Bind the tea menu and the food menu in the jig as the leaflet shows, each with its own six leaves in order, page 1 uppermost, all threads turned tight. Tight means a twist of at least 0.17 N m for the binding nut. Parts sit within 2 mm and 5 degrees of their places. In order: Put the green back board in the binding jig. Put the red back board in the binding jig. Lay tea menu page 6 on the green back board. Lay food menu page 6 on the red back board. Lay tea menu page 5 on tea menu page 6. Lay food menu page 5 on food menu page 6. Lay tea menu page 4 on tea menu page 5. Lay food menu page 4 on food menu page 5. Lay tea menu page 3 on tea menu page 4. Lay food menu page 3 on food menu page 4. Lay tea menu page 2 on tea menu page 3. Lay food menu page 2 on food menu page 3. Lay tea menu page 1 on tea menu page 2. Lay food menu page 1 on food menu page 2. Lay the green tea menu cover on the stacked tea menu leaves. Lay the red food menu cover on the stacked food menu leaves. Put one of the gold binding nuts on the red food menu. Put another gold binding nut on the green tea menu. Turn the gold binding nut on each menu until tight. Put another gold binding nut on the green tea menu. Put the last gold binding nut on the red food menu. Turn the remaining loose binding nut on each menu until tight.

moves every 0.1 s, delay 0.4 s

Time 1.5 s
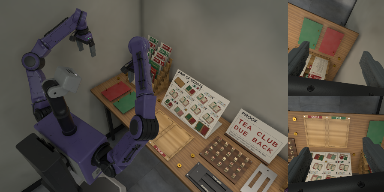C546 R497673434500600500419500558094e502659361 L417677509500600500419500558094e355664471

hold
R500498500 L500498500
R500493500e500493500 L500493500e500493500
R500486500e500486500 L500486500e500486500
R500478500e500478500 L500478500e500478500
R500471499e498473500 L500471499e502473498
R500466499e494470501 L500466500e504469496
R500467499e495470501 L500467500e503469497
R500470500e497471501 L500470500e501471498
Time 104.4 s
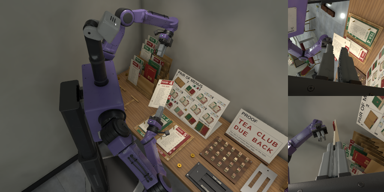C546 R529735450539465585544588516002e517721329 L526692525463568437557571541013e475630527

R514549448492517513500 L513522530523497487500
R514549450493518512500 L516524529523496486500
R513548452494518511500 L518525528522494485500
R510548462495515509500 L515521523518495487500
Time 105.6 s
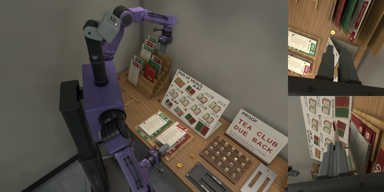C546 R539778413575500566511598487002e503719316 L533704548485598485565521573013e474623514

R500503501 L486492541505507503500
R500505501501500499500 L481490559506509503500e500507517
R499506501 L479490565507509501500
R500507501 L480491566506508499500
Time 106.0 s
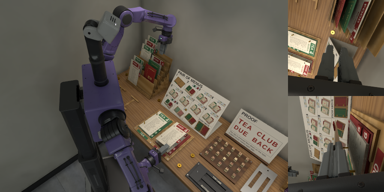C546 R538778412575500566511598487002e503719317 L533704548485598485565521573013e474623514

R500508500 L481491566506507496500
R500510500 L482493566506504493500
R500512500 L483495566506502490500
R499511500 L484496567505500487500
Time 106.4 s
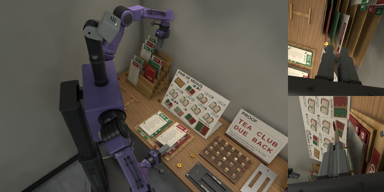C546 R539780413575499566512598487002e503720317 L527701566482598493572518567013e474625519

R500508500 L485499565505499486500
R500505500 L488509556504498487500
L492520543504498490500
L496520526503499493500
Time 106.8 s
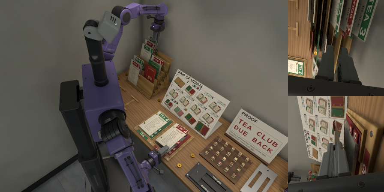C546 R539783413575499566512598487002e503722319 L522699587489599499576509565013e470628528

hold
hold
L500501500
hold
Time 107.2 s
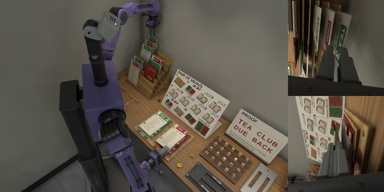C546 R538785413575499566512598487002e503723320 L518702604502600503575496566013e465633537

hold
L501507501
L502514502
L503520502
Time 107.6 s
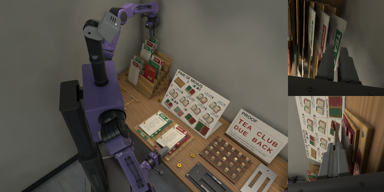C546 R539785413575499566512598487002e503723320 L518704606505600504575494566013e464634539

L503521502
L502516501
R500500501500500500511 L501515501499500500487
hold
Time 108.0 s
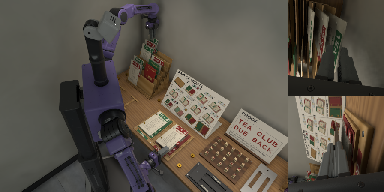C546 R539785413575499566512598487002e503723320 L519707606505600504575494566013e465634539

hold
hold
L498516499498500502500
L498516499
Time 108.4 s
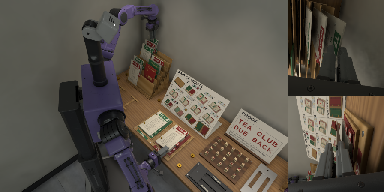C546 R538785412575499566512598488013e503723320 L519708606506600506575491566001e465635540

R501499500 L498512499
R498498489 L495494496495500505500
R495497477 L491471493493500507500
R489498471 L490448492493500508500
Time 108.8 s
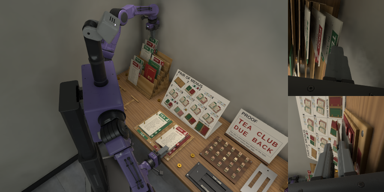C546 R538785412575499566512598488013e503724320 L520708607506600506575491566000e465635540

R486494474 L492429492495500506500
R486478486501499499500 L495424494498500503500
R491458503502497497509 L500424498501500499500
R494446525505495493500 L503426503504500496500
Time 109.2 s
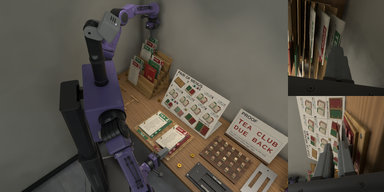C546 R538785409575500566512598487013e502722318 L518704606502600501575498566000e465636540

R494444544507492490500 L504430503505500494500
R492446555509490487500 L504442492502501496500
R491447558510489485500 L506458477498501499500
R490448558510488484500 L510482457492502505500
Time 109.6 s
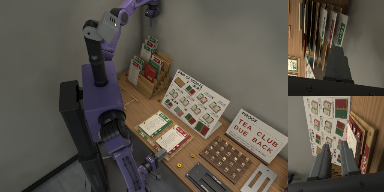C546 R533777404574498568514598488022e500716313 L517680604499600500575501566000e466635539

R491448558510488484500 L514502442487502510500
R491449559509488484500 L515518433482502513500
R490449559508487484500 L515524429480501513500
R489449559508487484500 L513527429480500513500
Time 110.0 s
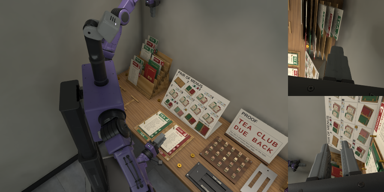C546 R531759422565481574528596500022e504716315 L518663601503600501575497566000e467634538

R489449558507487484500 L512527428479500512500e508493484
R489449558507486483500 L511528428479499512500
R490452555506487484500 L511530428478498511500
R493466540504490488500 L510532429478497510500
